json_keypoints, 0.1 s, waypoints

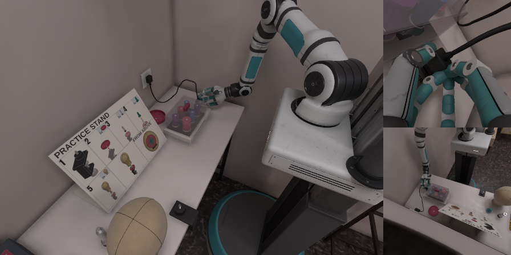R 555 -261 78, 86 32 -40, 30 -95 -10, 25, tips 0 -38 155, 5 0 141, 7 10 145, -4 10 145, -6 0 142. Base. Camera 204 607 772, 30 -65 -70, -90 -44 3
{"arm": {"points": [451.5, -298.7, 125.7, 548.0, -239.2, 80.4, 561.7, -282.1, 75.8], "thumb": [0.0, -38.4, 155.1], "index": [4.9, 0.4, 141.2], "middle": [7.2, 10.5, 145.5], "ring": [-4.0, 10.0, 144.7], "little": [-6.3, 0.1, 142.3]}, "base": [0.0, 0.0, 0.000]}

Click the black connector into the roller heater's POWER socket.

{"arm": {"points": [451.0, -298.5, 120.8, 550.5, -246.7, 75.7, 559.2, -274.6, 72.6], "thumb": [0.0, -9.5, 146.3], "index": [-5.9, 2.1, 133.7], "middle": [-3.1, -4.4, 134.4], "ring": [3.6, -6.1, 133.2], "little": [6.3, 2.2, 133.4]}}
